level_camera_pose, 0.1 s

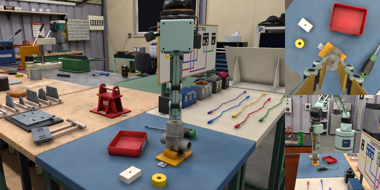R 91 207 636, 0 100 1, 17 -1 99, 30. Camera 359, 0 25 97, 100 1 0
R523552409500600501517499599030

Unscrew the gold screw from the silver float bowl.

R523553409500600500516500599030
